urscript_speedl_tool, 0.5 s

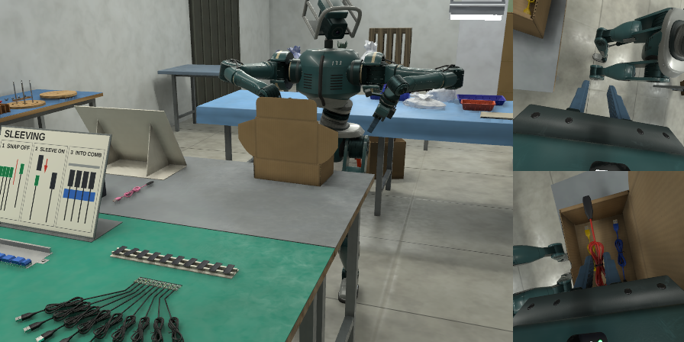R 134 500 1917, 44 88 -19, -42 1 -91, 19. L 452 467 2005, -34 85 40, 41 -25 88, 34. Base. Camera 1436, -1 31 95, 100 2 0

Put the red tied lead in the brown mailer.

speedl(in_tool([-0.086, 0.021, 0.155, 0.00, 0.00, 0.00]), a=5) # right
rq_move(254) # right
speedl(in_tool([0.000, 0.000, 0.000, 0.00, 0.00, 0.00]), a=5) # left
rq_move(177) # left
set_base([0.000, 0.000, 0.000])
